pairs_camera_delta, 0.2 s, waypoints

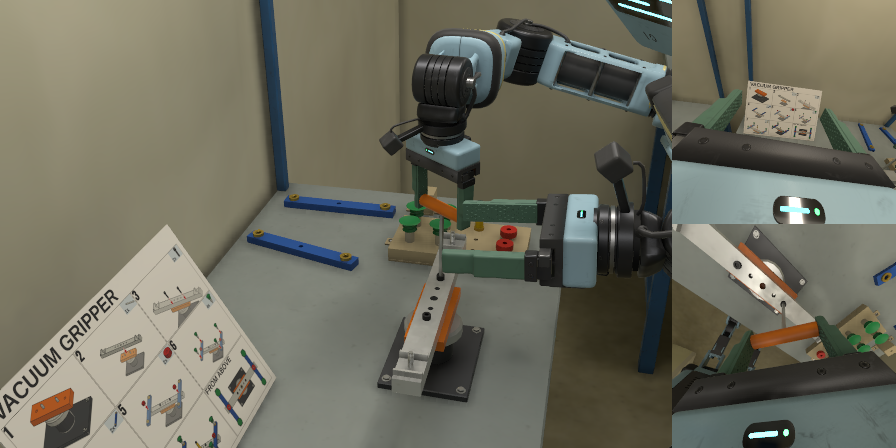R 162 -22 1222, 6 86 50, -60 -37 71, 83. L 126 10 773, -95 -3 31, 30 -39 87, 110. Base. Camera 825, -5 -87 -48

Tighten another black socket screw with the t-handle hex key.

R: position x=-1 y=+0 z=+0 rotation rx=+0.6 ry=+19.3 rz=+10.6 grip=-10 | base forward=+0 left=+0 turn_left=+0.0
